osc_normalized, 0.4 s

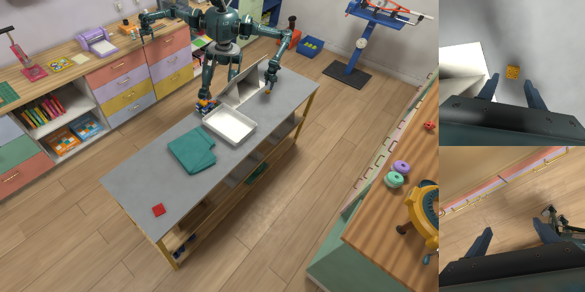R 105 -669 908, 1 -1 -100, -78 63 -1, 86. L 384 488 866, -1 -1 -100, 74 67 -1, 54. Base. Camera 1977 513 2114, -58 -16 -80, -27 96 1

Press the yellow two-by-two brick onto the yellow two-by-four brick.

[0.000, 0.000, 0.000, 0.000, 0.000, 0.000, -0.57, -0.005, -0.002, -0.044, 0.002, 0.000, 0.028, 0.02, 0.000, 0.000, 0.000]
